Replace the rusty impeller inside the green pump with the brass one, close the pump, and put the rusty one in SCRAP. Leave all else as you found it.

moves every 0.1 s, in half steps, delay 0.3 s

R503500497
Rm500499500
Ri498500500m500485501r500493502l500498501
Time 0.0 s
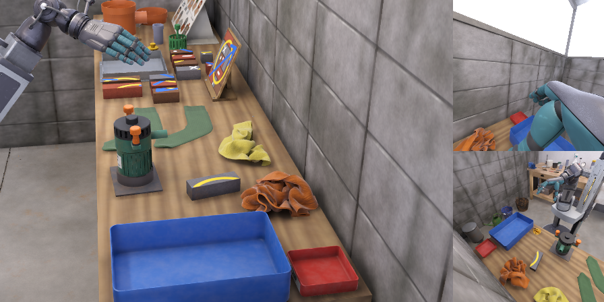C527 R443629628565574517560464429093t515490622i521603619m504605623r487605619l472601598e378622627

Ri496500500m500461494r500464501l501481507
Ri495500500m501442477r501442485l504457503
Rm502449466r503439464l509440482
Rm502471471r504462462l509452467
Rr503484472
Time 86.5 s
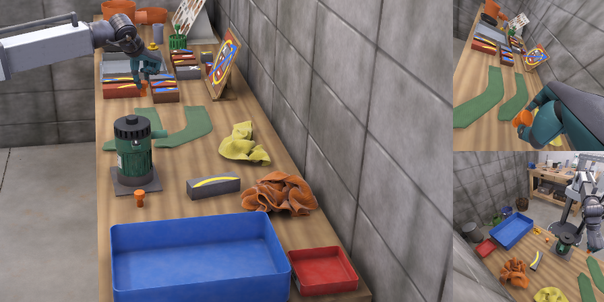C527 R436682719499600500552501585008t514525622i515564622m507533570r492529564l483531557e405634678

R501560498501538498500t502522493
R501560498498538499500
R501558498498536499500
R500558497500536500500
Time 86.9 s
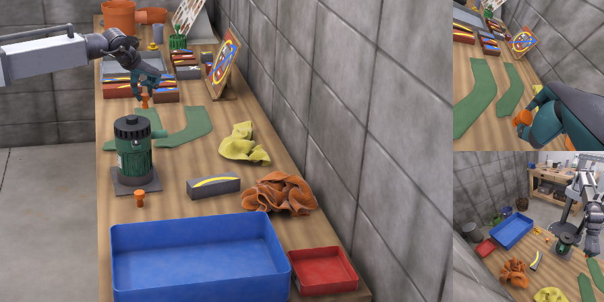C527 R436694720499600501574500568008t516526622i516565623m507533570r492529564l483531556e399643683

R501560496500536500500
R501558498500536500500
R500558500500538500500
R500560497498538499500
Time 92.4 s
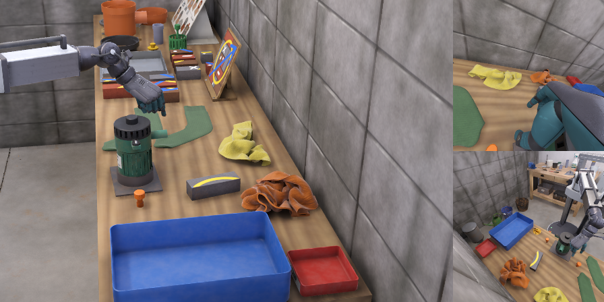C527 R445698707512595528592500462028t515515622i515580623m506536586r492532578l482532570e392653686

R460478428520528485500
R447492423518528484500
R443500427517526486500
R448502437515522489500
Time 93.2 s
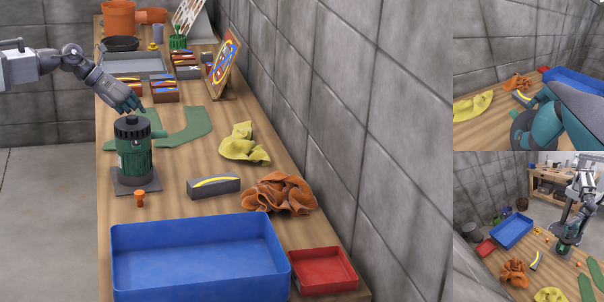C527 R433686681543579543571500429028t515515622i515580623m506536586r492532578l482532570e370648663

hold
hold
R501502498
R501506498
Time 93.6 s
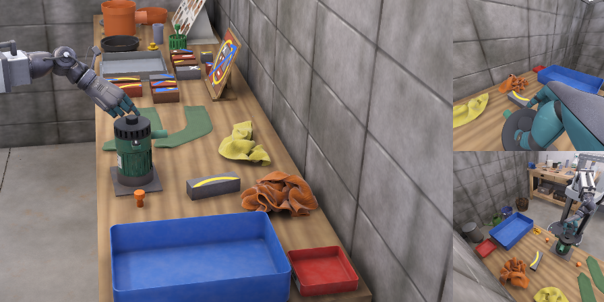C527 R431686678546578543568500427028t515515622i515580623m506536586r492532578l482532570e366649660

R503510500
R503512500
R503512500
R501512498
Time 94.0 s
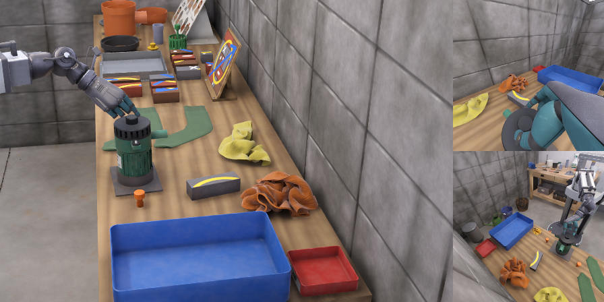C527 R431687678546578543568500427028t515515622i515580623m506536586r492532578l482532570e366649660

R501510498
R503510497
R503510497
R501510498
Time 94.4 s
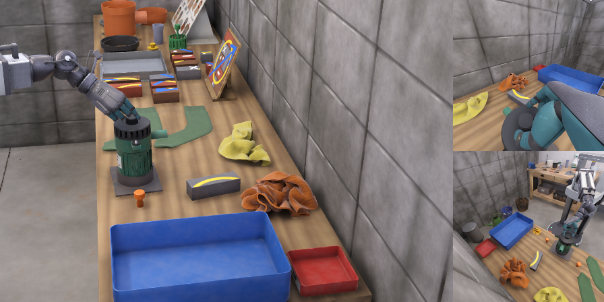C527 R431689678546578543568500427028t515515622i515580623m506536586r492532578l482532570e366652661

R501510498
R501510498
R503510497
R503508497
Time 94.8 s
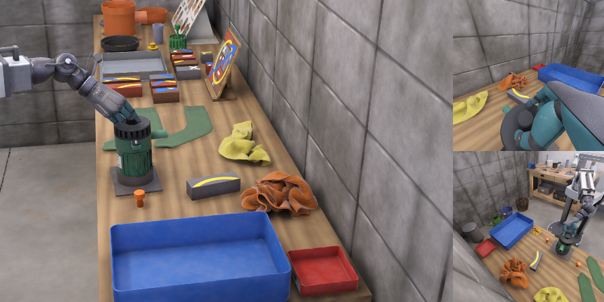C527 R431691678546578543568500427028t515515622i515580623m506536586r492532578l482532570e366653661

R503508497
R501506498
R501500498
hold
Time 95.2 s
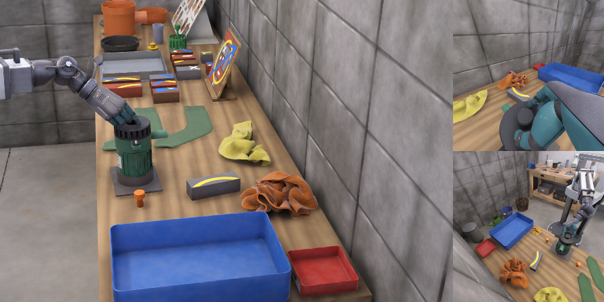C527 R431693678546578543568500427028t515515622i515580623m506536586r492532578l482532570e366655661

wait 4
R501496498t499501500i499504500
R501494498501500498500t500505500i499500500
Rt500508500i500496500
Rt500510500i500491500
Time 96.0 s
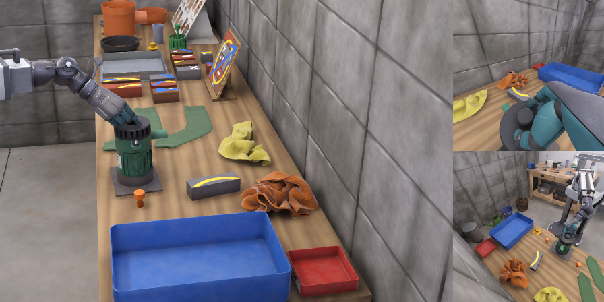C527 R431693678546578543568500427028t515515622i515580623m506536586r492532578l482532570e366655661

hold
Rt500506500i500493500
Rt500496500i500493500
Rt500499499i500496500
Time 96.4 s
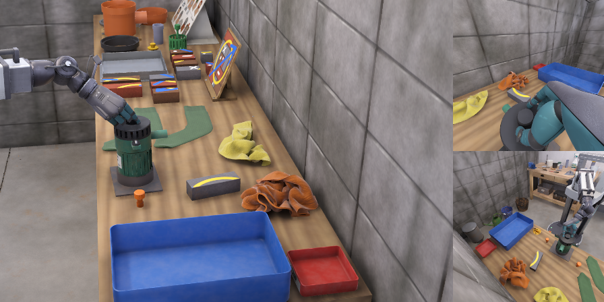C527 R431693678547577543568500427019t515522622i515577623m506536587r492532578l482532570e366655661

Rt501507498i501492499m500500499r500499498l500500499
Rt501516495i501488498m500498496r500499496l501499497
Rt501520494i502484497l502499496
Rm500498496r500499496l502500496
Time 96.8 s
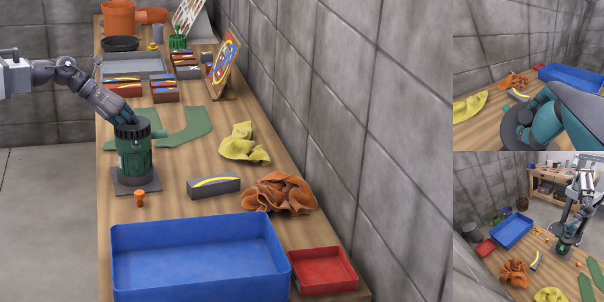C527 R431693678547577543568500427016t515522623i515571623m506536587r492532578l482532570e366655661

Rt502517495m501498496r500499496l502500496
Rm501498496r500499496l501499496
Rm500499496r500499496l501499496
Rm500499496r500499496l500499496
Rm500499496r500499496
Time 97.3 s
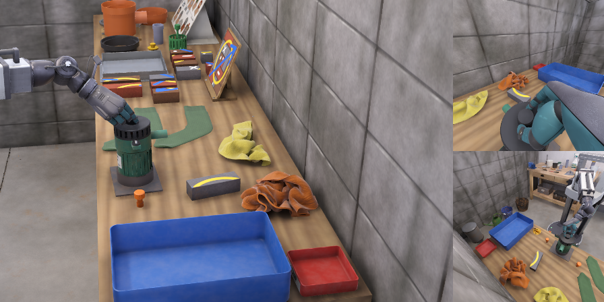C527 R431693678547577543568500427012t515525622i515570623m506534582r492530574l483532565e366655661

R501496498m500499496r500499496l500500497
R501480498m500499496r500499496
R503460500500502500500
R512450505500508500500m500500497r500500497l500501499
R524448515500516500500
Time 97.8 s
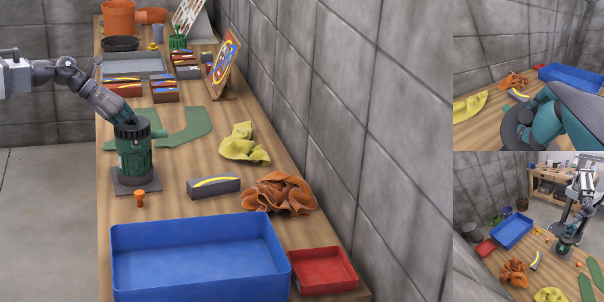C527 R431692678547577543568500427011t515525622i515570623m507532576r492529568l483530559e366655661

R550466534500524500500
R575486551500528500500m500501498r500501497
R590498561500528500500
R591500562500528500500
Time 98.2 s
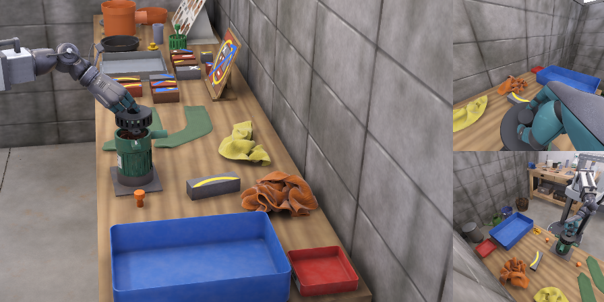C527 R433683680549577540563500423011t515525622i515570623m507532572r492528565l483531557e368647665

R590500561500528500500
R588500560500528500500
R588506560500530500500
R581520556501530498500
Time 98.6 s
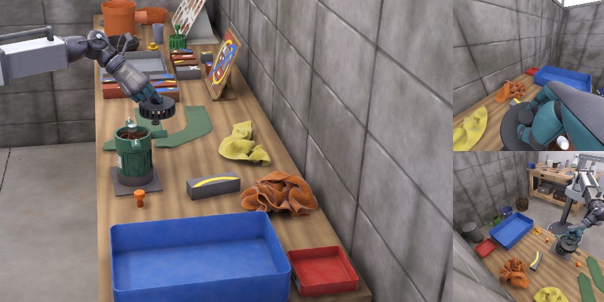C527 R451681692556578529546500411012t515525622i515570623m507533570r492529564l483531556e388645685

R562548544500524497500
R538576526500516500500
R510594503
R489602488500502500500
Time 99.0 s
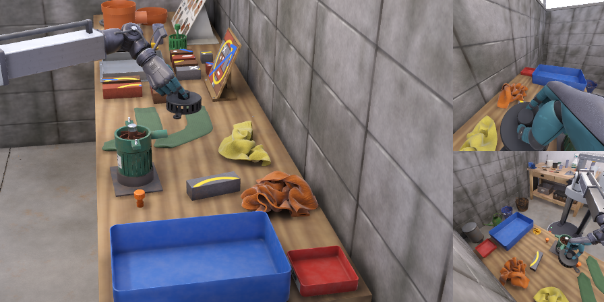C527 R469683705561577516525500403012t515525622i515570623m507533570r492529564l483531556e410647706

R478604482
R477602484
R479600485
R483592486
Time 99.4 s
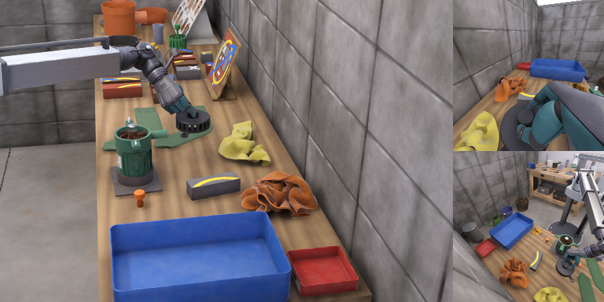C527 R473703707563577511517500402012t515525622i515570623m507533570r492529564l483531556e415664712

R490574490
R497552495
R500528497
hold
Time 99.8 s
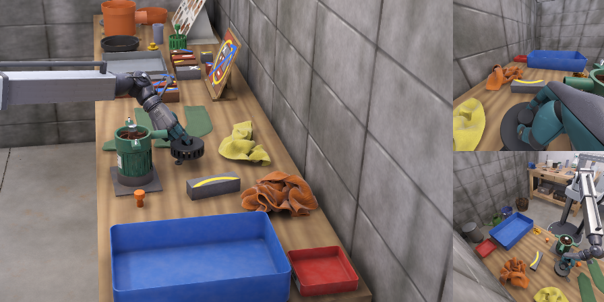C527 R469724704563577511518500402012t515525622i515570623m507533570r492529564l483531556e411683709

hold
R498498499
hold
hold
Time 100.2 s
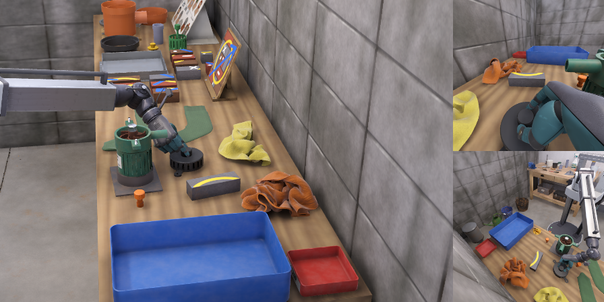C527 R468732704563577511518500402012t515525622i515570623m507533570r492529564l483531556e411690709

hold
hold
hold
hold
R501502498
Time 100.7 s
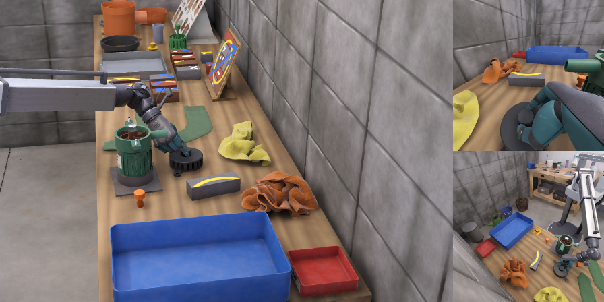C527 R468732704562577511518500402012t515525622i515570623m507533570r492529564l483531556e411690709

R500506497
R500506497
R500506500
R500506500
R501506498
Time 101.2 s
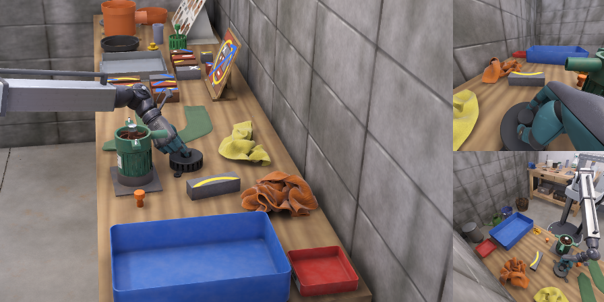C527 R468733704562577511518500402012t515525622i515570623m507533570r492529564l483531556e411690709

R501498498t501515496i502483497
hold
hold
hold
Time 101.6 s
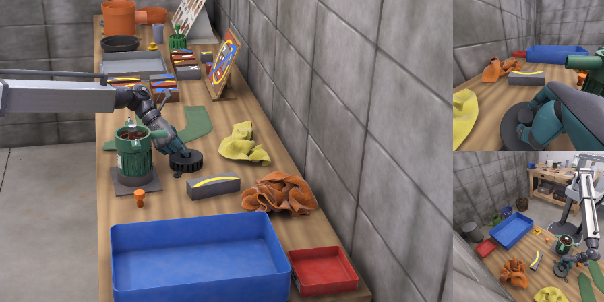C527 R468733704563577511518500402011t516525622i515570623m507533570r492529564l483531556e411691709

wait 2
Rt501508498i501492499r500500499
Rt500501500i500501500r500500499
Rt500499500r499500500
Rr499500500
Rt500499500i500501500r500500499
Rt500499500r500500499
Rt500495500i500505500m500500501r500500501
Rt500492500i500508500m500502505r500499505l500501504
Rm500501510r499501510l500500506
Rt500496500m500500509l500500509
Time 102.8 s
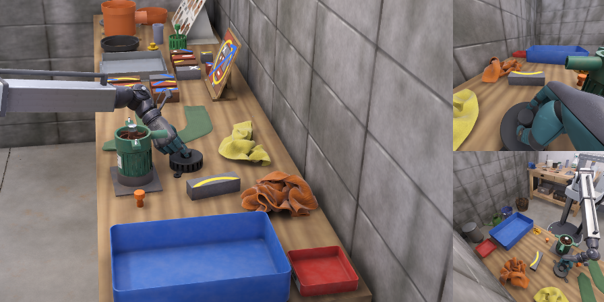C527 R468733704562577511518500402015t515522622i515573623m507533570r492529564l483531557e411691709

R500496497t500503500i500502500m499502512r499503509l500501511
R500476497500500503500i500498500
R500452497499502507500i500498500
R497428495499506514500
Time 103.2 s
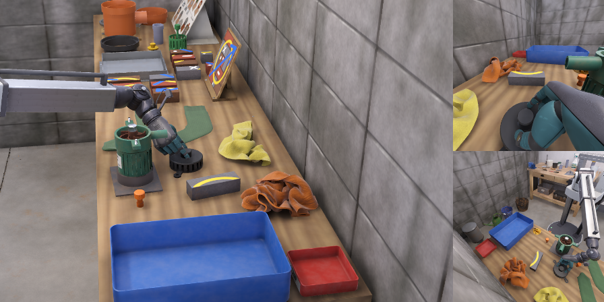C527 R468733704562577511518500402027t515515622i515580623m507534579r492529573l483531563e411691709

R492412491499508520500i500499500l500500501
R487402487498510524500i500498500
R481400485497510526500t500496500
R475404480497512529500
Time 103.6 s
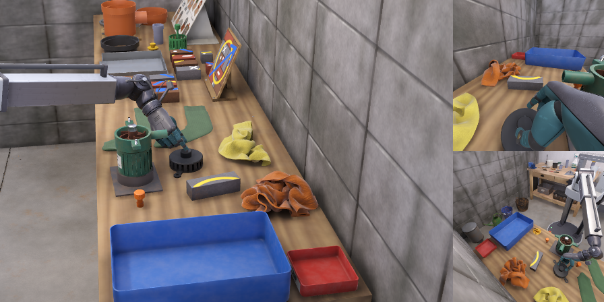C527 R467724704558581509516500401023t515519622i515579623m506536587r491532579l482532570e412681709

R465412471497514532500
R449430461499514533500
R439450452499512533500
R429470444499512533500t500504500i500501500m500500499
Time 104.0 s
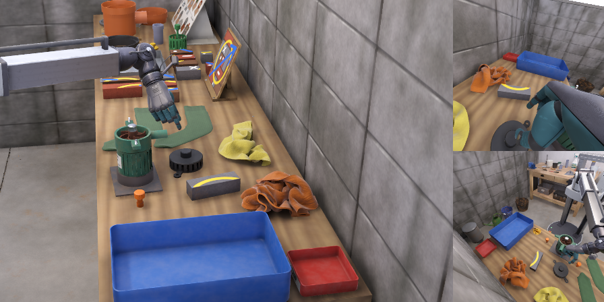C527 R462704700543590504508501400025t515517622i515577623m506536587r491532579l482532570e416659709

R423488442500512531500t501509499i501496500m500499497r500499496l500500498
R425496443501512527500t500503500i500501500m500501500r500500499l500500501
R434498448501510524500i500499500m500501501
R449500458499508520500i499500500
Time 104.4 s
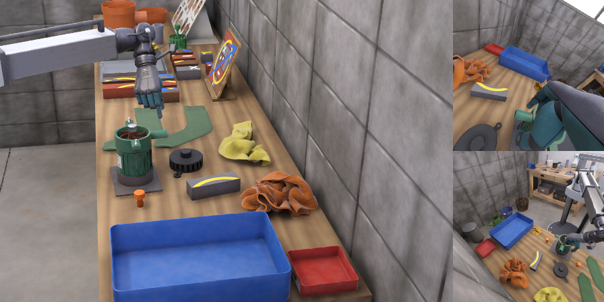C527 R449692691521598500499501400026t515516622i515577623m506536587r491532579l482532570e416645702

R463502469500506516500
R483502483
R495500493
hold
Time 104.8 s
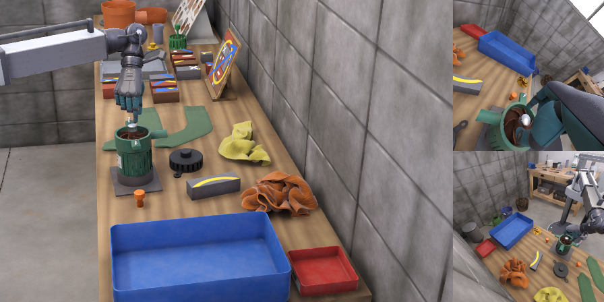C527 R434692680504600500491501400022t515519622i516576623m506536587r491532578l482532570e411643693

hold
hold
hold
R503502497
hold
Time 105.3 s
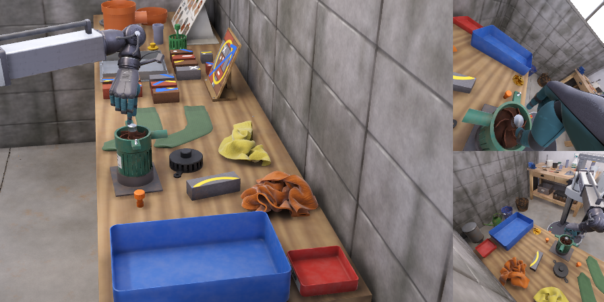C527 R431692678500600500490500400022t515519622i515576623m506537587r491532579l482532570e410643691

R501500496
hold
hold
R503518500500506500500
R503534500499510502500
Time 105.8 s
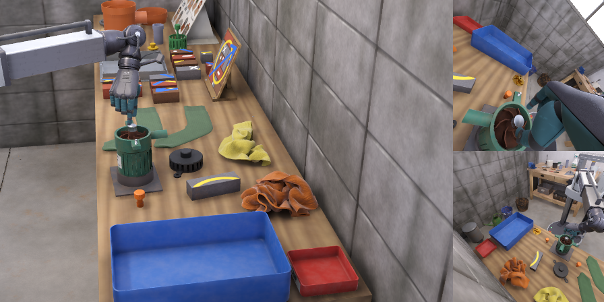C527 R431692678500600500490500400022t515519622i515576623m506537587r491532579l482532570e410643691

R503536497499510502500
R503530497500510500500
R501518498
hold
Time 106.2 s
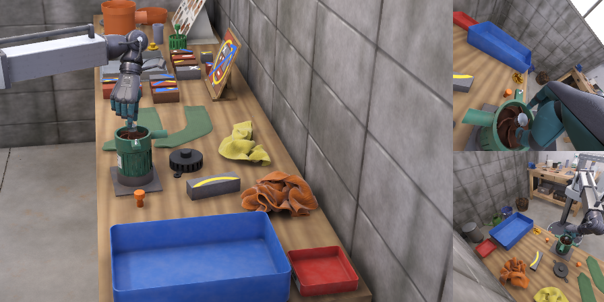C527 R432697678500600500486500401022t515519622i515576623m506537587r491532579l482532570e411646691

hold
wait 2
R500500497t500502500i500493500
Rt500505500i500489499
Rt500509500i501487499
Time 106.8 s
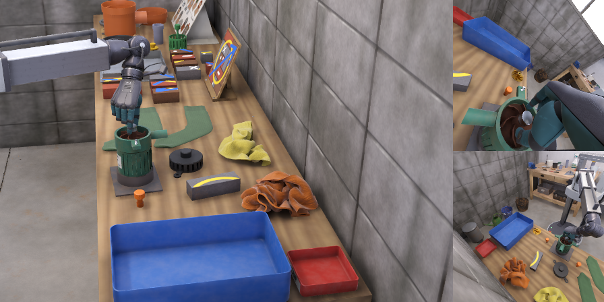C527 R432700678500600500482500402022t515519622i515576623m506537587r491532579l482532570e413650691

Rt500511500i501489499
Rt500511500i501493499
Ri500501500
Rt501513495i502487497m500499498r500499497l501500499
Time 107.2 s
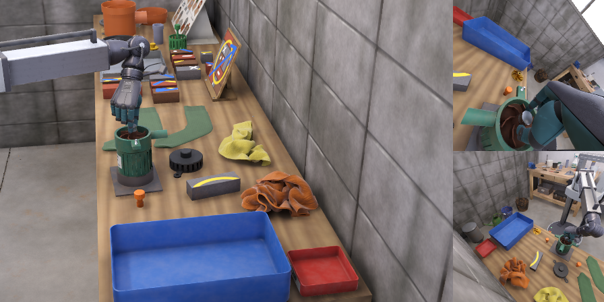C527 R432700678500600500482500402010t515525622i515564622m506537587r491532579l482532570e412650691

R501500498500498500500t503526488i505472490m500498496r500499496l501499497
R501500498500486500500t505535481i508462482m500498496l502499496
R501498498500474500500i507463483m500498496r500499496l502499496
R498498499500466500500t505536481i508461481m500498496r500499496l502500496
R500498497500458500500m500499496r500499496l501499496
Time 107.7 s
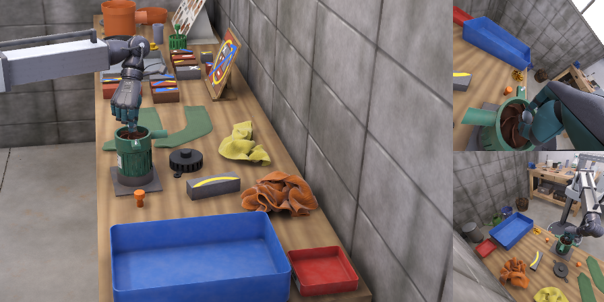C527 R432700678500600500483500402004t515530622i516563622m506536585r491531577l482531569e412650691

R501498498502450501500m501499496r500499496l501499496
R500498497502444501500m501499496r500499496l501500496
R500498497501434498500m500499496r500499496
R500498497501422498500m500499496r500499496
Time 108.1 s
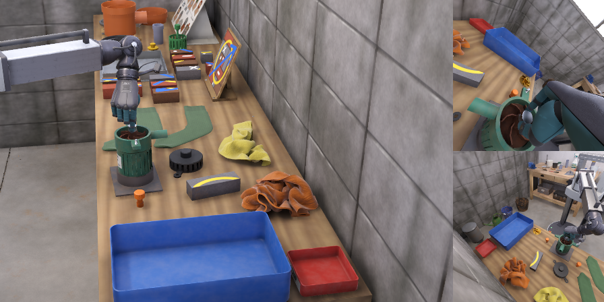C527 R432700678500600500507500400002t516530622i516562622m506533580r491530573l484530563e406650691

R500498497501408498500t503536481m500499496r500499496l500500498
R500498497501398498500
R498498499501394498500m500500497r500500496l500501499
R500500497503394500500
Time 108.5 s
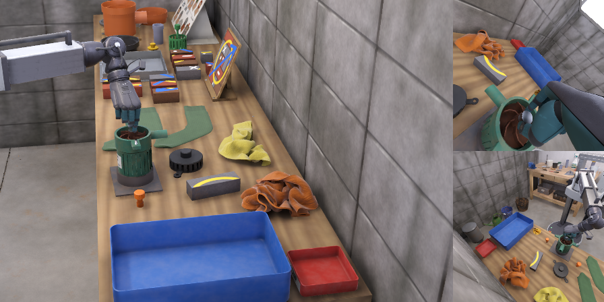C527 R432700678499600500553500415002t517530622i516562622m507532575r492529569l484530559e394650685

R498500496503392500500
R498498496503392500500i508462481m500501498r500500497
R498498496503392500500
R499498494503392500500
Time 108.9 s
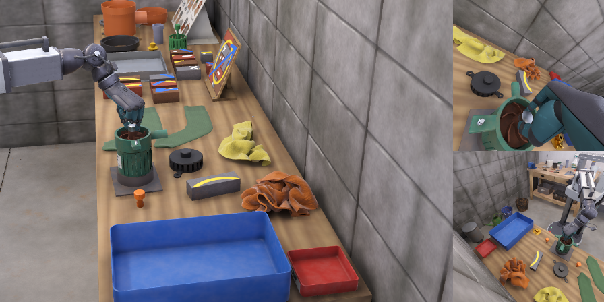C527 R432700679499600499597501476001t517531622i516562622m507532571r492529566l483531557e384650668

R499498494504394501500
R499498494504392501500
R501498496504392501500t502534482i508461481
R501496496504392501500
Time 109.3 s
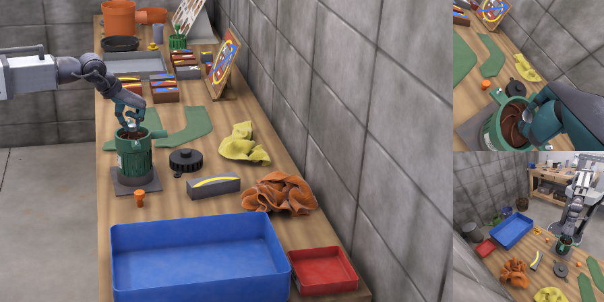C527 R432700679500600498585501552001t517531621i516563622m507533570r492529565l483531557e387650651

R501496496503392503500
R502496494502390501500
R502496494502392501500
R504496495500392503500
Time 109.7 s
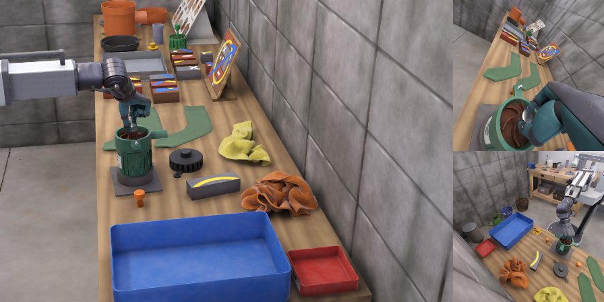C527 R431700679501600499523501597001t516531621i516563622m507533570r492529565l483531556e405650643

R504496495500392503500
R504496495500400503500
R504496495500436503500
hold
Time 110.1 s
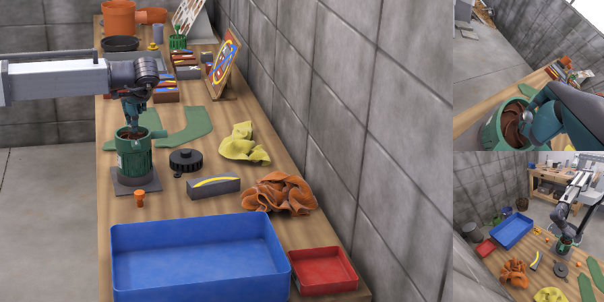C527 R431700679502600500447501585001t516531621i516563622m507533570r492529565l483531556e425650649

R504496498499496502500
hold
R501500498500500500500
hold
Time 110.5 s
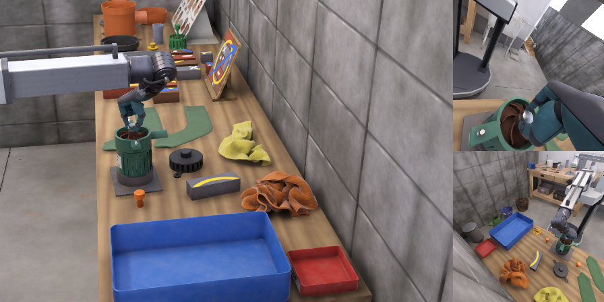C527 R431700678501600501414500550001t515531621i516563622m507533570r492529565l483531556e433650658

hold
hold
hold
R501500498
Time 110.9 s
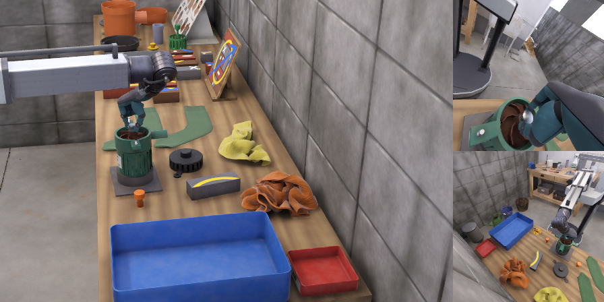C527 R431700678501600500413501550001t515531621i516562622m507533570r492529565l483531556e433650658

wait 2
Rt503533484i507462483
R503498497t501517494i503481494r500500499l500500501
R504496498t500500499i499500500r500500499l500500499
R505496497499500502500t500499500i500501500r499500500l501500500
Rr499500500l501500500
R503498497t500499500i500499500r501500500l500500501
Ri500499500r501500500
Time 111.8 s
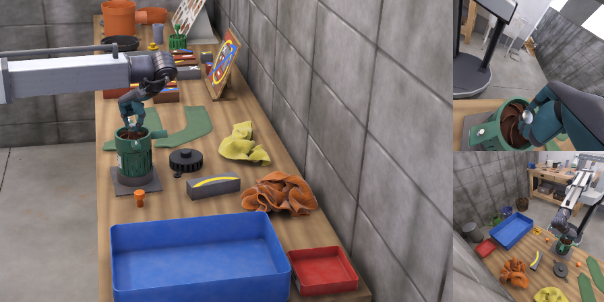C527 R431700679501600500413500550004t516530622i515565623m507533570r492528565l483531556e434650658

Rt500495500i500503500m500500502r500500501l500500502
R501500498500504500500t500494500i500507500m500500506r499501505l500500502
R501500498500524500500i500508500m500500509r499501506l500500507
R500498497500552500500t500498500i500504500m500501507l500501510
R500498497500580500500i500500499r500502508l499501510
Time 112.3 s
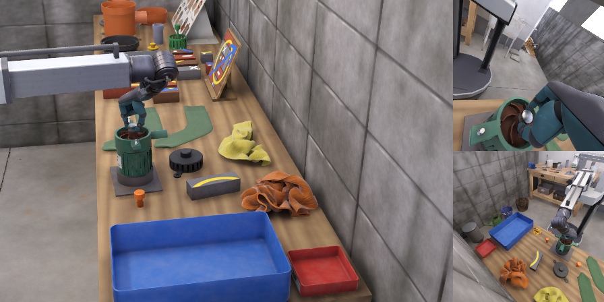C527 R432700678500600500414500550009t515526622i516568623m507533571r492528566l483531557e434650658

R500498497501600498500i500498500m499501503
R498500499501610498500m499501503r500501503
R498500499500612500500m500501503r500501501l500501502
R498500499500612500500m500501503l500501502
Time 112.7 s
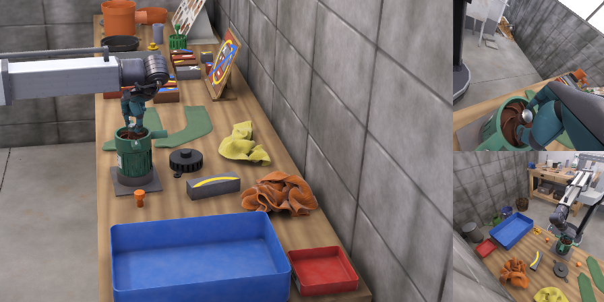C527 R432700678500600499444501583015t515523622i516572623m507534579r492530575l482531567e429650651

R500498497501612498500m500501503r500500501
R500498497500614497500m500501503
R500500497498612499500m500501503
R500500500498612499500
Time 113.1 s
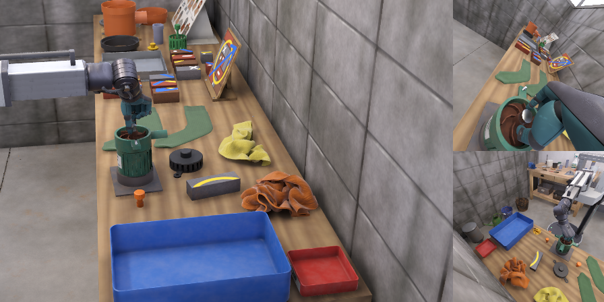C527 R432700678499600499523501597015t515523622i516571623m507535583r492532578l482532570e409650643

R500500500498612496500
R500500500497612497500m500501501
R501498498497612497500
R503498497497612497500
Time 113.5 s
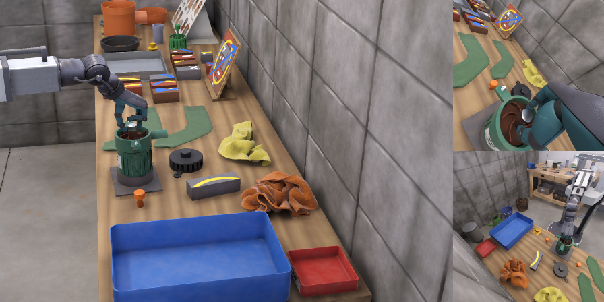C527 R431700678498600500587502549015t515523622i516571623m506536586r492531578l482533570e389649649

R501498498497612497500
R503500500496614499500
R503500500497614500500
R501498498497614500500
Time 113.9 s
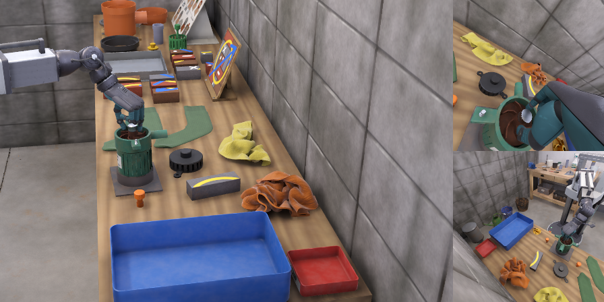C527 R431700678499600501595501470016t515523622i516571623m506537587r492531578l482533570e383649666

R501498498496612502500
R503498500497612503500
R503498500497604503500
R501498498497566503500
